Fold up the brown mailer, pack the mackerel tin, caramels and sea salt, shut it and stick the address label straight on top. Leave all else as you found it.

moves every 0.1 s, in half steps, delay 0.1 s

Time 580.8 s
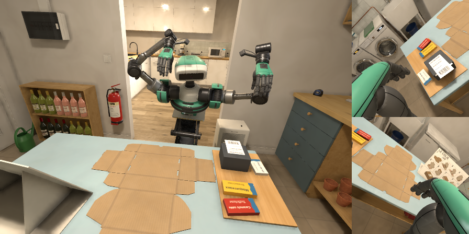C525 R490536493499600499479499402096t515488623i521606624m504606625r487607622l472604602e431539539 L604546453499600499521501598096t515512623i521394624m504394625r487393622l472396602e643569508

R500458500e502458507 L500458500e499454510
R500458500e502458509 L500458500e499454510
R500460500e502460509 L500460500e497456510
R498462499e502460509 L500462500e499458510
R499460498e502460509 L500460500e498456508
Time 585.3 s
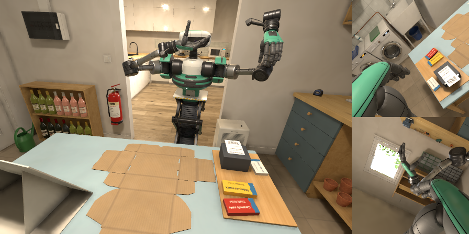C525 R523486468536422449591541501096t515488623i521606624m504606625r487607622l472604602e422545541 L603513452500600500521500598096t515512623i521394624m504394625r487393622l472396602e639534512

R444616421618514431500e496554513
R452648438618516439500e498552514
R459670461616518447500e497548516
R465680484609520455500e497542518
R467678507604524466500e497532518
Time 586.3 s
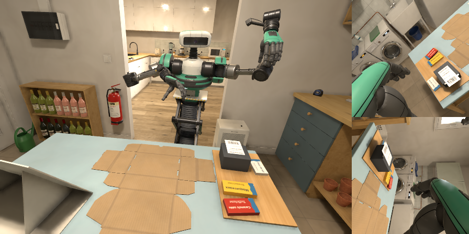C525 R496572462480573435590487458096t515488623i521606624m504606625r487607622l472604602e420564551 L603513452500600500521500598096t515512623i521394624m504394625r487393622l472396602e639534512

R443580539552526507500e496502507
R445566538545524509500e496502507
R451550533537520509500e498500506
R460536530529516507500e499500504
R467528526523514507500
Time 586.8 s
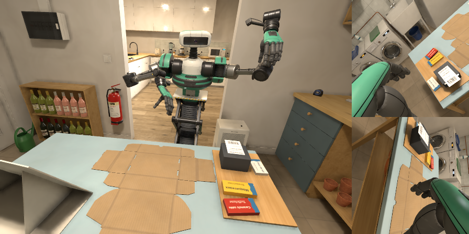C525 R482590473465590473579513440096t515488623i521606624m504606625r487607622l472604602e419565553 L603513452500600500521500598096t515512623i521394624m504394625r487393622l472396602e639534512

R476520518517510505500
R486510511512506503500
hold
hold
R500498500
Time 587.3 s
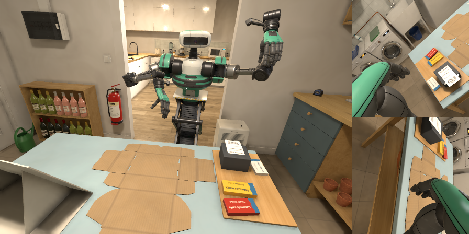C525 R478593476462591483576520438096t515488623i521606624m504606625r487607622l472604602e418564553 L603513452500600500521500598096t515512623i521394624m504394625r487393622l472396602e639534512

hold
L492510500501502498500t500497501i500503501m500504500r500504500l500503502
L466540494500512494500t500491501i500509501m500509500r500510500l500507504e513510512
L445568490497522491500t500488501i500511501m500512500r500512500l500509504e518520516
L434580491497526489500t500488500i500512500m500512500r500512500l501509504
L429584492497526489500t500489500i500511500m500512500r500511500l501508503
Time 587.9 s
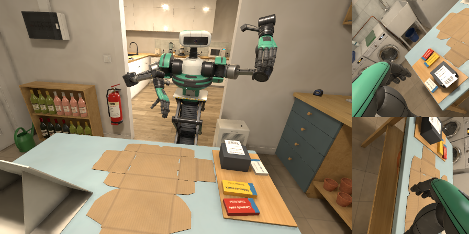C525 R478593476462591483576520438096t515488623i521606624m504606625r487607622l472604602e418565553 L595523450505600498531500595082t515501625i521405626m504404625r488404622l472404606e641538514

L429580492497526489500t500494500i500503500m500502500r500506500
L431582492497526489500t500498500m500501500r500501500l500504501
L431582492497526489500t500497500i500501500m500501500r500502500
L431582492497526489500t500485500i500509500m500506500
L431580492497526489500t499500500i500499500m500501500r500501500
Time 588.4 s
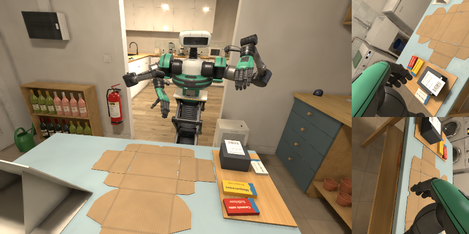C525 R478593476462591483576520438096t515488623i521606624m504606625r487607622l472604602e418564553 L577546448516598494553497585066t515492624i521412626m504412625r488413622l473412609e638546511

L431580492495526490500t500502500i500501500m500502500r500501500
L433580493495526490500i500499500
L433582493497526489500m500501500
L431582492497526489500
L431582492495526488500
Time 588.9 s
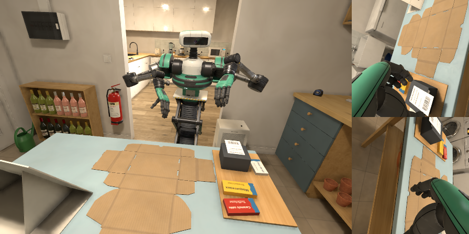C525 R478593476461591483576520438096t515488623i521606624m504606625r487607622l472604602e418564553 L559568445524596486572492569062t515491625i521414626m504415625r488414622l473412609e630554506

L433582493495526488500
L433580493497526489500
L433580493497526489500
L441572495497522491500
L466540496497512495500
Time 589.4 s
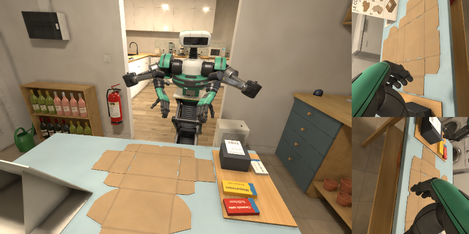C525 R478593476461591483576520438096t515488623i521606624m504606625r487607622l472604602e418564553 L541590442531592477585485551062t515491625i521415626m504414625r488414622l473412609e619562501

L490510499
hold
hold
hold
hold
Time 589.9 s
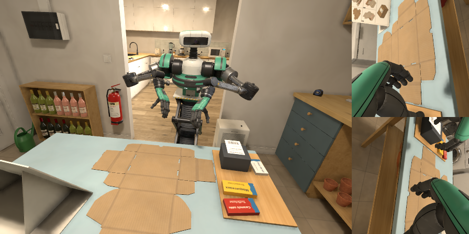C525 R478593476462591483576520438096t515488623i521606624m504606625r487607622l472604602e418564553 L538593442531592475586484548062t515491625i521415626m504415625r488414622l473412609e618563501

R498508499e506522500 L500508500e493524502
R500520500e511554497 L500520500e484562504
R502528501e514570494 L500526500e478582504
R500516500e515558492 L501516498e476570505
Re512532495 Le482540505
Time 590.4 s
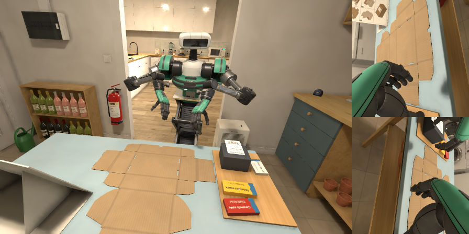C525 R478598476462591483576520438096t515488623i521606624m504606625r487607622l472604602e421577553 L538597442531592475586484548062t515491625i521415626m504415625r488414622l473412609e614577502

hold
hold
L501500502
hold
B501498500
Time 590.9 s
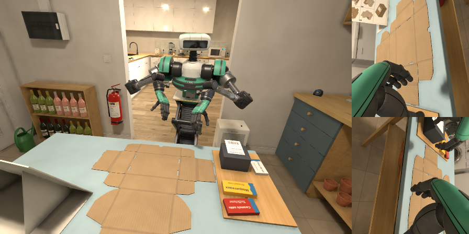C525 R478597476461591483576520438096t515488623i521606624m504606625r487607622l472604602e422578552 L538597442531592475586484548062t515491625i521415626m504415625r488414622l473412609e613579502

B505493501
B510484503
B515475505
B521467507
B526460508
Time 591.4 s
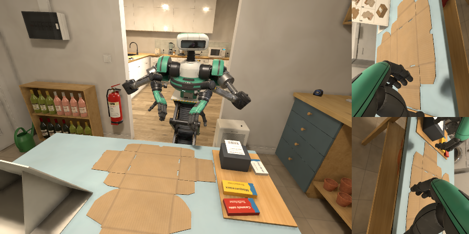C525 R471597472461591482576521439096t515488623i521606624m504606625r487607622l472604602e411578547 L531597439531592475586485549062t515491625i521415626m504415625r488414622l473412609e603579499

B529454509
B532449510
B535445510
B536443511
B536443511
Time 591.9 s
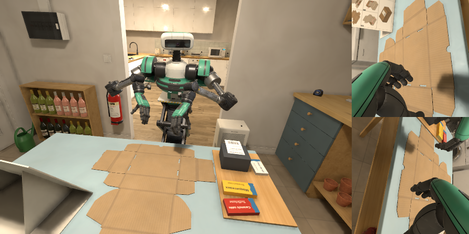C525 R445597459462591481578520441096t515488623i521606624m504606625r487607622l472604602e382578530 L507597427532592476584484552062t515491625i521415626m504415625r488414622l473412609e575579490

B536444511
L502498501 B534446510
R502498501 B532449510
B529455509
B524461507
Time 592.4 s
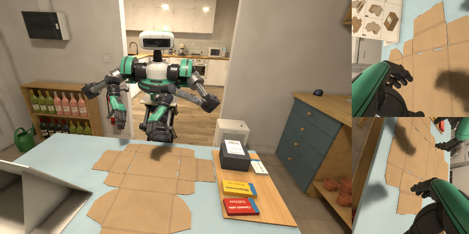C525 R418597443463591480581520445096t515488623i521606624m504606625r487607622l472604602e353578512 L481597414533592477582484555062t515491625i521415626m504415625r488414622l473412609e548579479

B519469506
B515477505
B509486503
hold
hold
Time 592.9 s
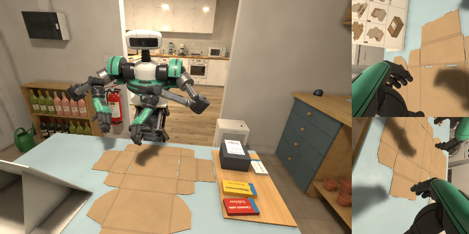C525 R406597435464591479582520446096t515488623i521606624m504606625r487607622l472604602e342578505 L469597407534592478581484557062t515491625i521415626m504414625r488414622l473412609e537579475

R512498503 L502500501
R537514496t500506501i500494501m500494500r500494500l500496502 L488516478499494502500
R563532491t500511501i500489501m500488500r500488500l500491504 L470534454498488501500
R579540488t500511501i500488501m500488500r500488500 L464542444498484501500
R584538489t500512500i500488500m500488500r500488500l500496502 L466540444497484503500
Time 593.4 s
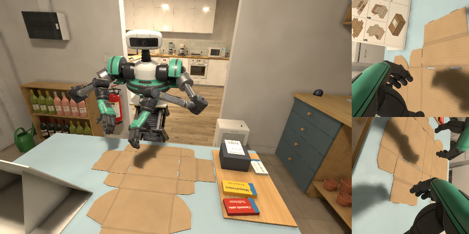C525 R416602434463591479582521446086t515496624i521596626m504598625r488598622l472598605e350582499 L466602401534592479577485562062t515491625i521415626m504414625r488414622l473412609e530580472

R585536494t500504500i500499500m500499500r500494500l501495503 L468538445495486503500
R583538493t500516500i500493500m500496500r500495500l501493503 L468540447495486503500
R582540491t500504500i500497500m500496500r500497500l500493502 L466542446495486503500
R578542492498502499500t500502500r500497500l500496501 L469546449495486503500
R560556495t500503500i500499500m500499500 L477558464497490503500
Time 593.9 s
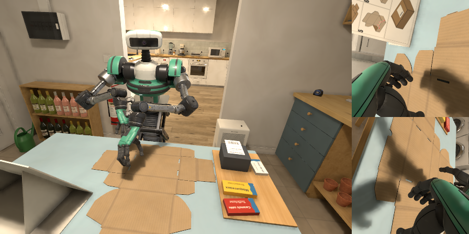C525 R438612432463591480581521446062t515510625i521587626m504588625r488588622l472588609e367587491 L457613386535592482568488572062t515491625i521415626m504414625r488414622l473412609e516580469

R540568497t501516499i500493500m500497500 L487564480498494501500
R518564501t500502500i500499500m500499500 L494560492
R506548502t500494500m500498500 L498546499
R498530501 L499528502
Ri502507500 Li502498500
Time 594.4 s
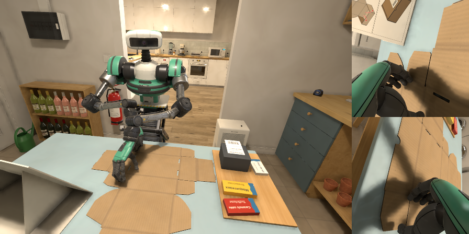C525 R447624431464591477581518445056t515512625i519579625m504586625r488587622l472588609e371592493 L454624382534592481565491575061t515491625i519416625m504415625r488414622l473412609e511583470

Ri502509501 Li502498500
Rt500499500i503510501
Ri503512501 Li503496501
R492520498i503513501
R490516497i504514500 L504520499
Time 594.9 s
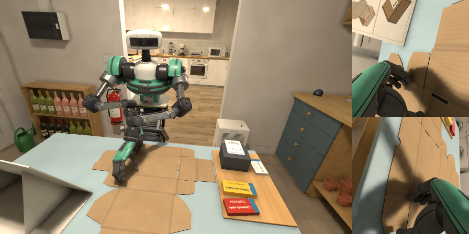C525 R447624431465591477582517445059t515509625i518579625m504586625r488587622l472588609e370592493 L454625382533592480565493575061t515491625i518417625m504415625r488414622l473412609e512584470

R484516499i504515500 L502520499i504495500
R475518501i505515500 L498520501
R466518501i506513500 L495520503i505494500
R458520500 L491520503
R450522500507500506500i504505500 L486520506i506494501
